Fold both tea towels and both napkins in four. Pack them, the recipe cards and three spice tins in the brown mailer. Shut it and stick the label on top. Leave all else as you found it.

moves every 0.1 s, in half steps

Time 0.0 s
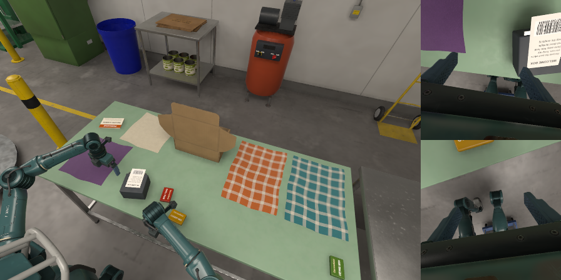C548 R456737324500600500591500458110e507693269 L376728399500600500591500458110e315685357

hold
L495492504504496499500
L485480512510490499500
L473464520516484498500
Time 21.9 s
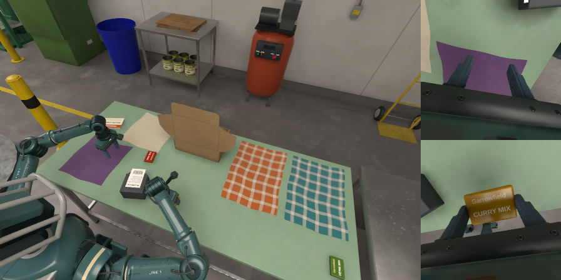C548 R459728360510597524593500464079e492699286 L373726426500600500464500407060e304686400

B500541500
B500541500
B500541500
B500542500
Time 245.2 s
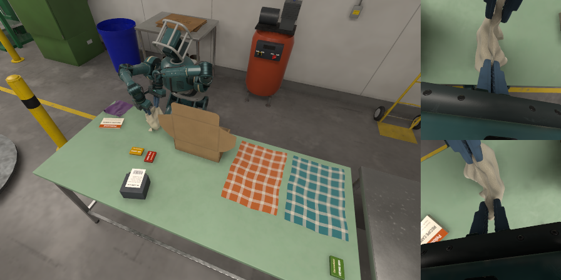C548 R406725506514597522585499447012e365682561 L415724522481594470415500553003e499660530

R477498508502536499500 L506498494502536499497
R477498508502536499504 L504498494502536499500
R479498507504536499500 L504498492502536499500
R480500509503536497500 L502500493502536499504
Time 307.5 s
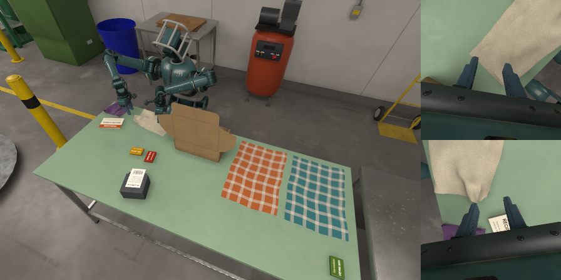C548 R371736522509600500495501400044e335672590 L422736504481598497493502600044e504668524

R515482482499468498500 L504480528499466504500
R517482481500470500500 L504482530499466504500
R517482481500470500500 L503484533499466504500
R519484481499468498500 L504486535499466504500e508466529
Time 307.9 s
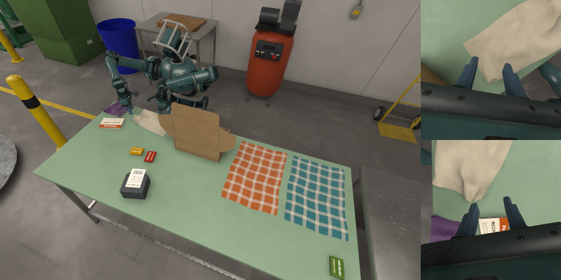C548 R375732518509600503517501402044e338673585 L423732510479597491469502595044e507663528

R518488479499468498500 L504490537499466504500
R518490479497470499500 L505490539499466504500
R518494479497472499500 L504494537499468504500
R519496481500474500500 L503496533499472504500
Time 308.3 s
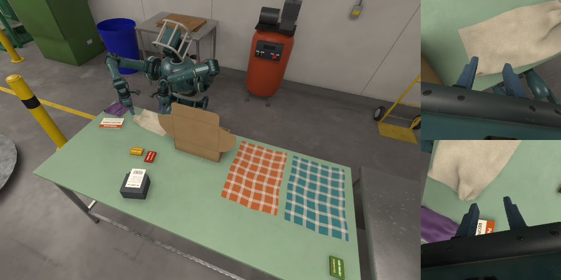C548 R378730514510599504539500408044e342674581 L424730518479597486447501585044e507656534

R514498485500480500500 L501498527499478504500
R511500490500486500500 L503498520499484503500
R505500496 L502500512
R501500497500498500500 L499500504500498500500
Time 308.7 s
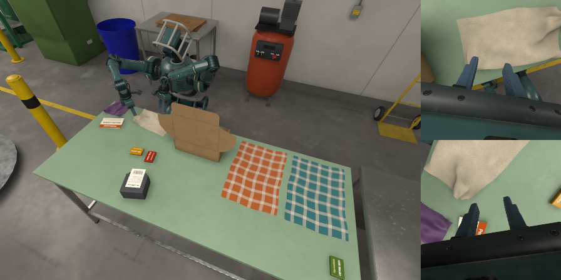C548 R381730511509599505548500413044e344675577 L424729523478596482437500578044e507653538

hold
R500500500
R502500499500498500500 L499500503500498500500
R509502497500492500500 L492502513500494500500e487488511
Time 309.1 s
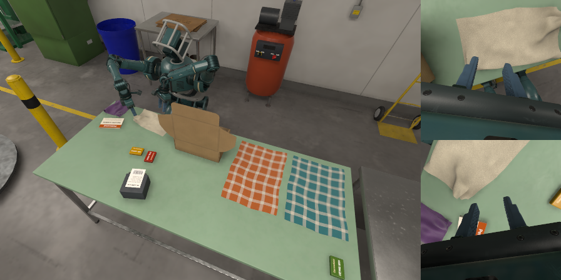C548 R381730511509599505549500413044e344675577 L424730523479596482437500577044e507653538

R521506493500486500500 L485504529502490499500e472480518
R530514489499478498500 L475512545502486499500
R537522489501470497500 L469518551502480499500
R535530492502468499500 L469528549501478497500
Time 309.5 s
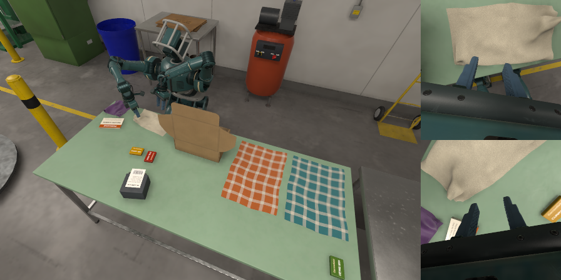C548 R386732509509599507561500421044e347677573 L419732531481596481429500571044e498649542

R534538494502468499500 L472536540501478497500
R530546496501468497500e516518479 L475542532502478499500
R525550500501468497500 L481546524502478499500
R518552504499468498500 L486550515502478499500e443498520
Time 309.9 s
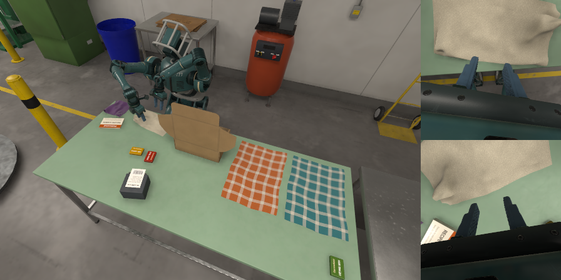C548 R393741509508599511578500437044e351680569 L414740538485597480419500558044e485647546

R515556505499470498500 L491556510502480499500
R510566509502480499500 L492564501
R508574512 L492572494500496500500
R506564511500500500500 L494564489
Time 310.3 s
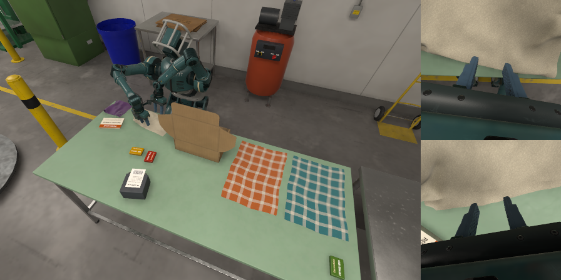C548 R396755511507599513587500450044e351687566 L412753538488597479414500551044e474649547

R503546508 L495546491
R504524505 L498522494
Le493500505
R500500500 L500500500
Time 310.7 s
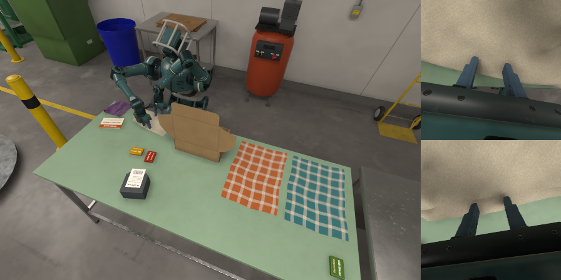C548 R396761512507599512586500449044e350689566 L411759537488597479414500550044e469651547

hold
hold
hold
hold
R500504500 L499504498
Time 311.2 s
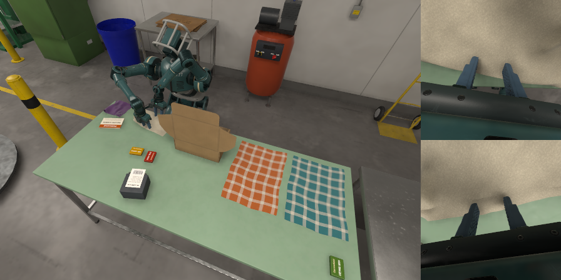C548 R396761512507599512586500449044e350689566 L411759537488597479414500551044e469651547

R501508502 L499506498
R501508502 L499506498
R501508502 L499506498
R500508500 L499506498
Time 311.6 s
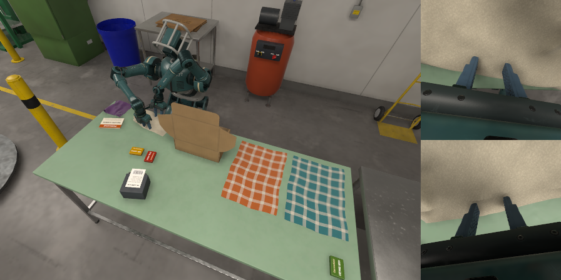C548 R396762512507599512586500449044e350690566 L411760537487597479414500551044e468652547

R500510500 L499508498
hold
hold
L500506500
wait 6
R500508500502500499500 L500506500502500499500
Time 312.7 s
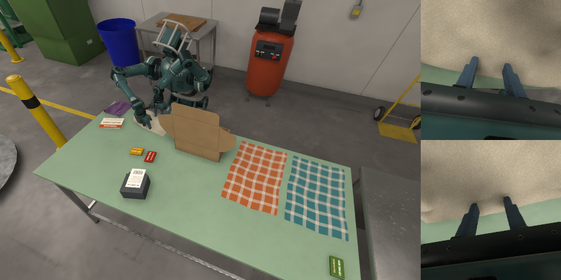C548 R396762512507599512586500449044e350690565 L411760537487597479414500551044e468652547

hold
hold
R498508501500500500500
hold
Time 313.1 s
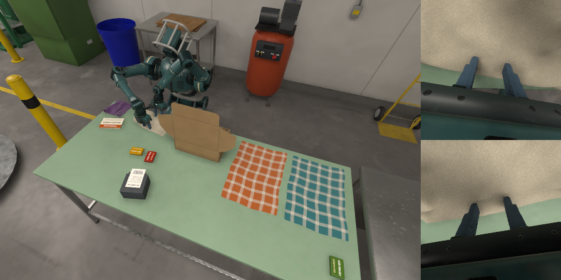C548 R396762512507599512586500449044e350690565 L411760537487597479414499550044e468652546

hold
R500508500502500499493 L500506500500500500493
hold
hold
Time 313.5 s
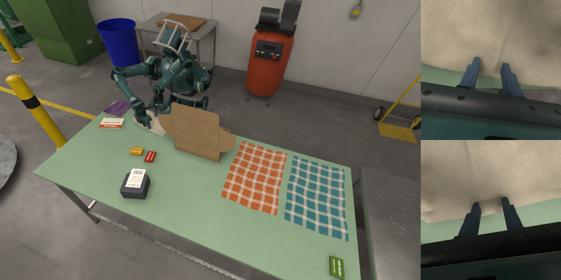C548 R396762512507599512586500449037e350690565 L410760537487597479414499550038e468652547

hold
R499508503500500500494 L501508497500500500493
hold
L500506500
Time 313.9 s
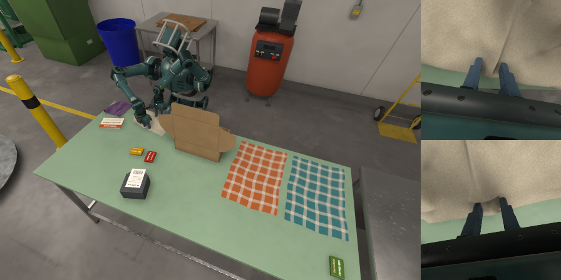C548 R396762512507599512586500449031e350690565 L410760537487597479414499550031e468652547

hold
R500510500503500501493 L500506500500502500494
R500508500
L502508499
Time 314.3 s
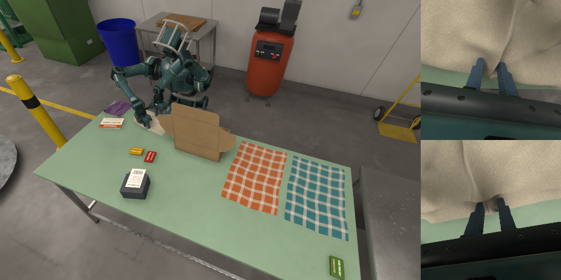C548 R396762512506599512586501449024e350690565 L410760537487597479414499551026e468652547

hold
R498510501500500500495 L502506499502500499493
hold
R498508501
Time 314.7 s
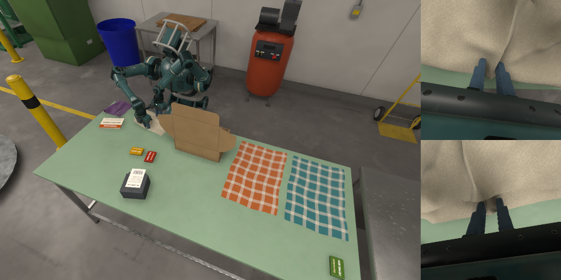C548 R396762512506599512586501449020e350690565 L411760537487597479414499551019e469652546

R498508501502500499500 L500508500
R498508501502500499493 L500508500500500500494
hold
hold
hold
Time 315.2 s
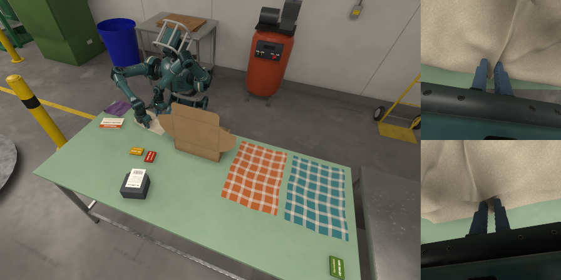C548 R396762512507599512586500449013e350690565 L410760537486597479414499551014e469652547

R498508501500500500493 L500506500502500499493
R498510501500500500493 L500506500502500499493
hold
R500508500 L502508499
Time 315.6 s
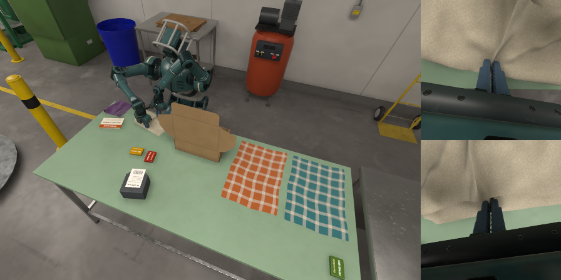C548 R396762512507599512586500450004e350690565 L410760537486597480414499551005e469652546

hold
L503508501499500498500
hold
hold
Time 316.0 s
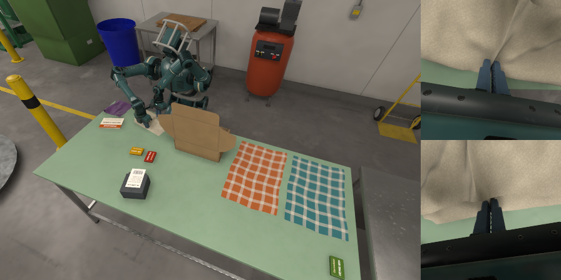C548 R396762512506599512586500449004e350690565 L410760537487597479414499551005e468652547

hold
hold
hold
R500510500
hold
R500508500
hold
hold
hold
L502506499
hold
L502508499
hold
hold
R500510500502500499500
hold
hold
R500508500
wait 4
L503506501
hold
L502508499
hold
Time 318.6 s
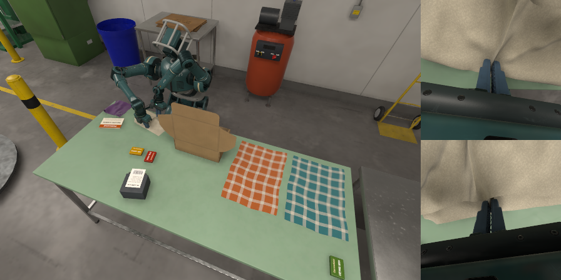C548 R396762512507599512586501449004e350690565 L410760537487597479414499551005e468652546

hold
R500510500
hold
R500508500
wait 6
R500510500
hold
R500508500
hold
hold
hold
hold
L502506499
hold
hold
hold
R500502500 L502498499
R500492500 L502490499
R500480500 L502478499500500500495
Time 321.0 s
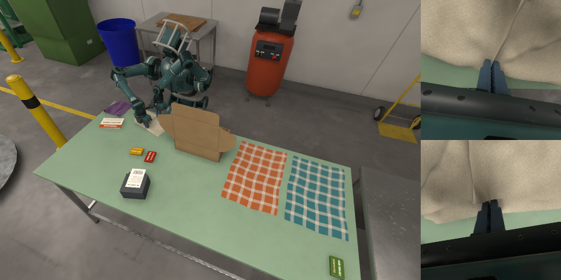C548 R396762512507599513586501450003e350690565 L411760537487597480414499551004e469652546

R500470500500500500495 L500470500
R500466500 L500466500
R500466500 L500468500
R500472500 L500472500
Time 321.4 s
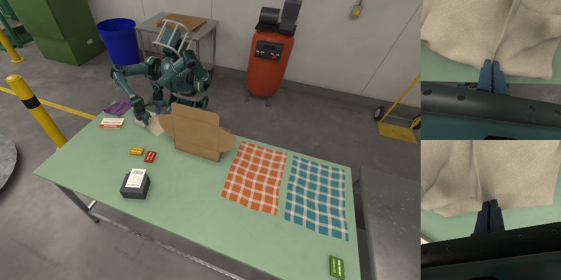C548 R396755512507599513586501449002e350687566 L411753537487597479414499551002e474650546

R500480500 L501480502
R500488500 L500490500
L500496500
hold
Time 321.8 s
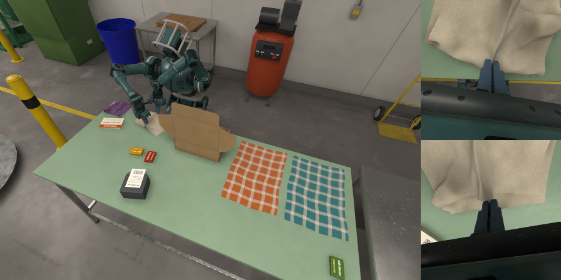C548 R396752512507599513586501449002e350685567 L411750537487597479414499551002e476650546

hold
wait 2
R501482502 L500484500
R501462502 L500462500e520490508
R503438501 L500440500
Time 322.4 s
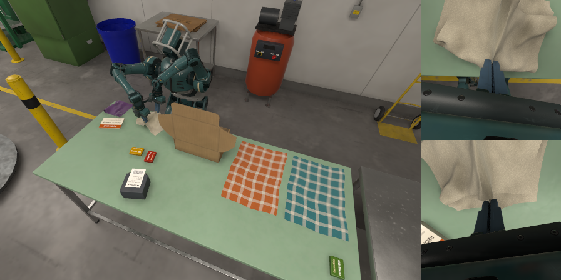C548 R396747512507599513586501449002e350684568 L411745537487597479414499551002e478649546

R502424499499500498500 L499426498499500498500
R499410492 L498414494e542498487
R496408489 L496412489e539502484
R496430489500506500500 L495434485500506500500
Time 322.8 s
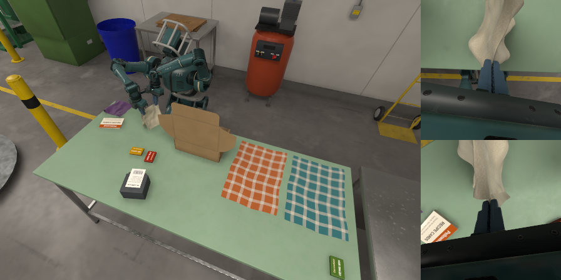C548 R396729511508599512586500449002e353677569 L410728535488597479414500551002e487647545

R495458491500514500500 L494460483500516500500
R492478496502524499500 L498480482500526500500
R490488501502532499500 L503490480500532500500
R487494505501536497500 L509494478502536499500
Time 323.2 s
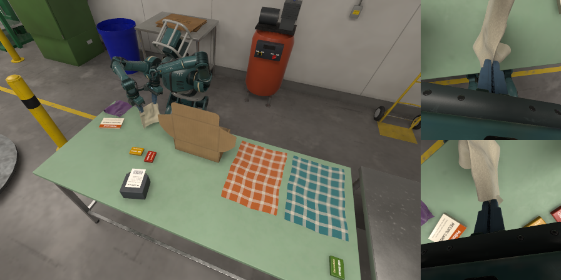C548 R394725510510599511575500434002e353675570 L411723531484597482425500567002e491650541

R485496505501538497500 L513494476502536499500
R483496506501538497500 L515496476502536499500e529520475
R484496508502536499500 L513498476500536500500
R483498506502536499500 L513498476499536498500
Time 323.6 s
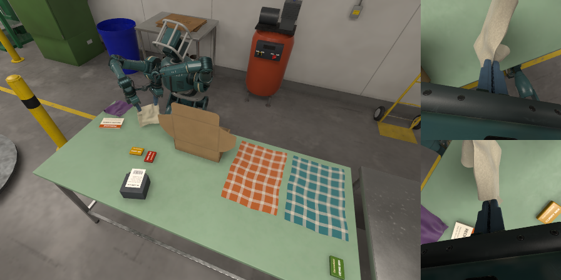C548 R391724512514599509555499416002e349673574 L414723526480597487445500584002e497655535

R487500505504536499500 L511498477499536498500
R489500504501536497500 L508500476500536500500
R491498505501536497500 L505500479500536500500
R494500506501536497500 L503500478499536498500
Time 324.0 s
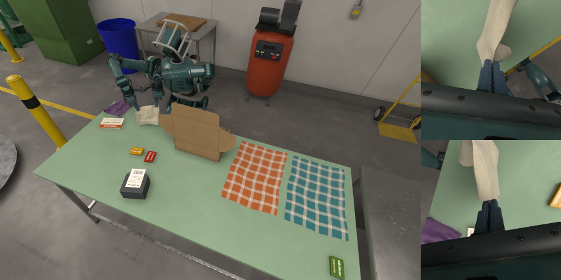C548 R388724512517598506531500405002e346672577 L415722522478597493469500595002e502660530

R496500508501536497500e490486520 L501500478499536498500e505522483
R497500510499536498500 L501500478502538499500e503522484
R498500511499536498500 L501500478502538499500
R500502513501536497500 L500500477500536500500
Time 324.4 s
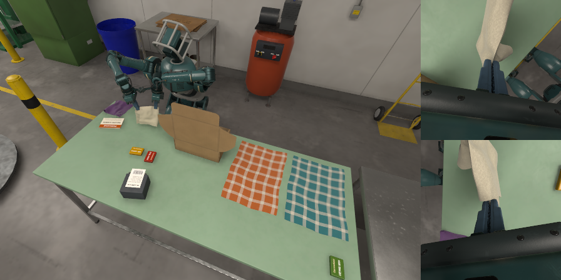C548 R388724514519598501506499400002e344670582 L416723517478598499495500600002e502665526

R501502515501538497500 L500502477500536500500
R501500515502536499500 L500502477499536498500
R503502516500536500500 L498502477499536498500
R503504516499534498500 L495502480500534500500e490514489
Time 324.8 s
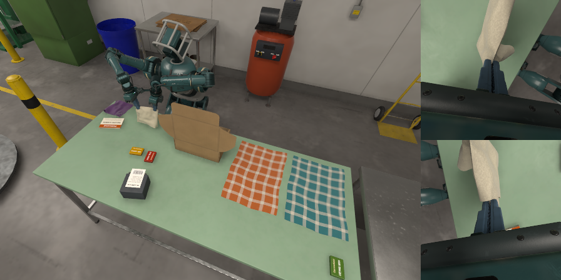C548 R388724518520598496480500402002e342667586 L416723512479598504520500598002e501670522

R505502513501530497500 L496502482500530500500
R504500511501522497500 L497500486500524500500
R503502508502516499500 L498502488500516500500
R501502504500510500500 L498500494500508500500
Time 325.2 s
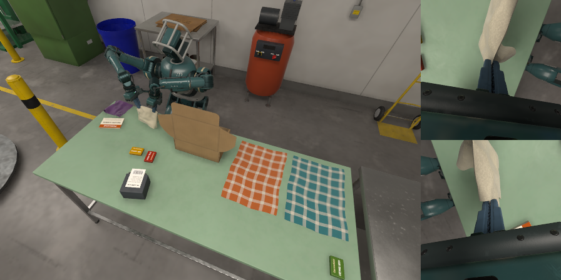C548 R389724519520598493465501406002e341665589 L415723509480598508535500594002e500673521

R501500502 L499500498
hold
hold
hold
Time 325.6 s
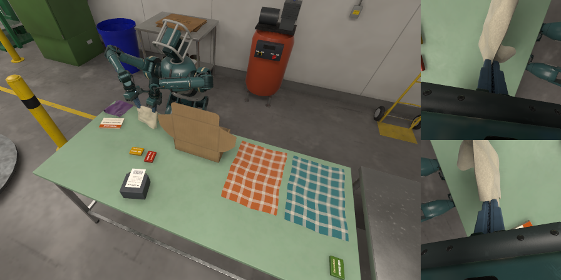C548 R389724520520598493464500407002e341665590 L415723509480598508535500593002e499673520

hold
R499500498 L499500498 B499500500
R498500494 L499500496 B498500500
R497500492 L497500492 B496500500
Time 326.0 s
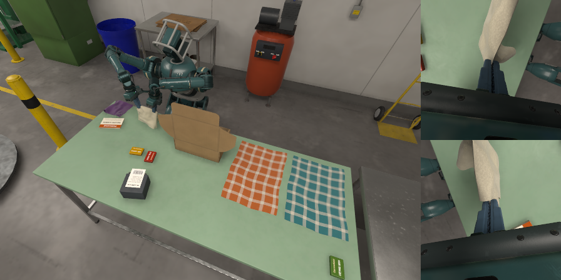C548 R389724519520598493464500407002e341665590 L415723509480598508535500594002e499673521

R496500489 L496500489 B494500500
R495500487 L495500487 B492500500
R494500483 L492500484 B491499500
R493500481 L491500482 B490499500
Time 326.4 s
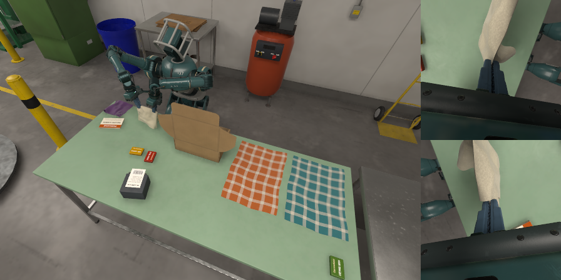C548 R389725520520598493464500407002e343666591 L415723509480598508535500594002e499674523

R492500477 L490500478 B489500500
R491498475 L491500475 B487500500
R493498473 L491500474 B486500500
R490500472498500501500 L489498474e481502500 B485499500
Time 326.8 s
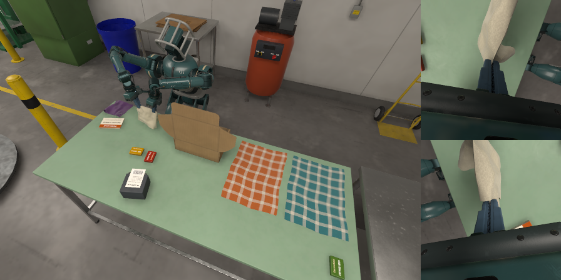C548 R389724520520598493464501407002e346667592 L415723509480598508535500594002e497676527

R487500470 L487498470e477500502 B485500500
R487500470 L489500468 B484500500
R489498468 L489500468 B483500500
R491500467 L489500468 B482499500
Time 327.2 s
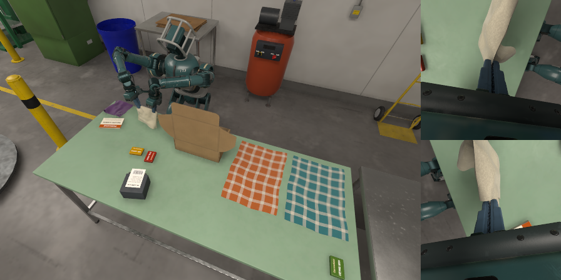C548 R389724519520598493464500407002e351669594 L415723509480598508535500594002e495676533

R489498468 L487500469498502501500 B482499500
R489500468 L487500469 B483500500
R488500466 L489500468 B483500500
R489500468 L489500468 B483500500
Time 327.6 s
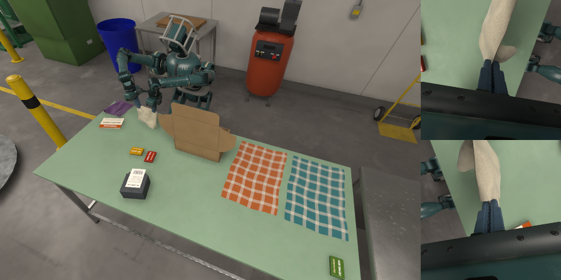C548 R389725520520598493464500407002e357672596 L415723509480598507536500593002e492679539

R487500469 L487500470 B484499500
R487500470 L488500472 B485499500
R490500472 L490502472 B485500500
R491500474 L491500474 B486500500
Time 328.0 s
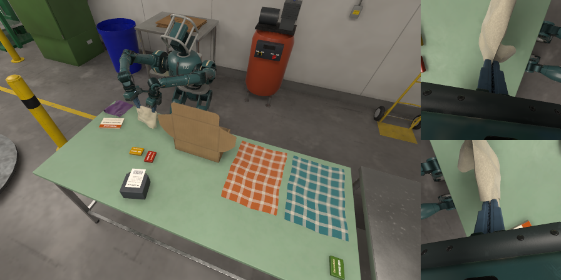C548 R389725520520598493464501407002e363675598 L415723510480598507536500593002e488681546

R492500477 L491498475 B487500500
R492500477 L490500478 B488500500
R493500479 L491502482 B490500500
R496498482 L494500483 B491500500
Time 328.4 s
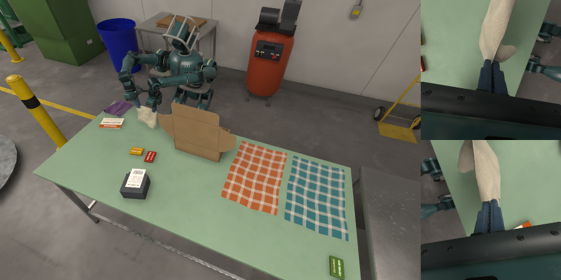C548 R389724520520598493464500407002e369678598 L415723510480598507536500593002e484684551

R495500487 L493500486 B493499500
R494502489 L494500489 B494499500
R495500493 B496500500
R499500496 L499500496
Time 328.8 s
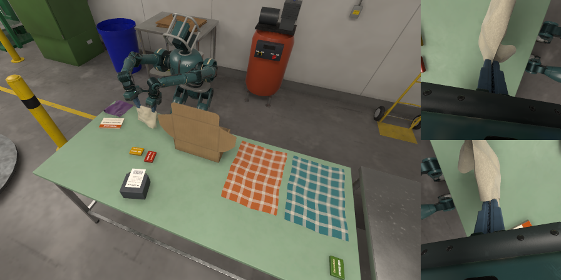C548 R389725520520598493464500407002e372680599 L415723510480598507536500593002e481685555

L501500497
hold
hold
hold
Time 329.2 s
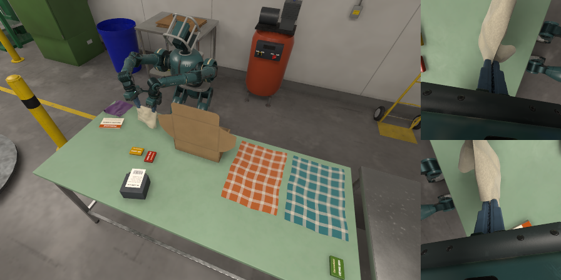C548 R389725520520598493464500407002e372680599 L415723510480598507536500593002e481685555

hold
hold
hold
hold
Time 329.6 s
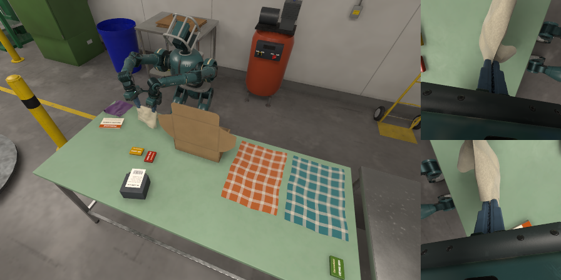C548 R389725520520598493464500407002e372680599 L415723510480598507536500593002e481685555

hold
hold
hold
hold
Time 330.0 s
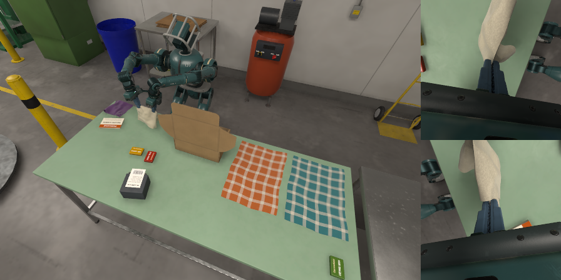C548 R389725520520598493464500407002e372680599 L415723510480598507536501593002e481685555

hold
hold
hold
hold
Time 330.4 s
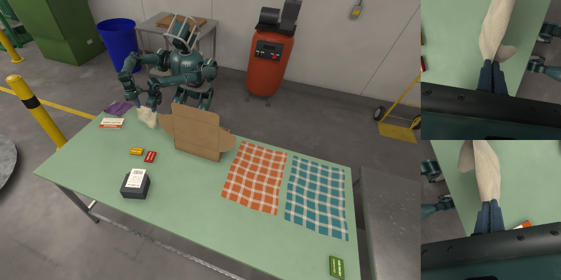C548 R389725520520598493464500407002e372680599 L415723510480598507536501593002e481685555

hold
hold
hold
R499502498492500503500 L499502498492500503500
R499502498485500505500 L499502496485500505500
